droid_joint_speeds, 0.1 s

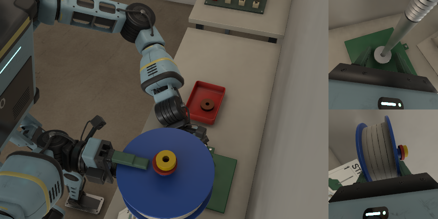R joints 123 31 -118 131 -3 -95 -157, 537 -104 346, 100 6 0, 0 -1 100, 62. L joints 84 30 -89 85 41 -37 40, 622 76 48, 58 -40 -71, -56 -83 1, 66. Torso joints 457. Base. Camera 717 -393 1020, -23 54 -81, 95 32 -5

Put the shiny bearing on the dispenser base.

[0.00, 0.00, 0.00, 0.00, 0.00, 0.00, 0.00, 0.80, 0.00, 0.02, 0.00, 0.03, 0.00, -0.01, 0.01, 0.40, 0.000, 0.000, 0.000, 0.00]
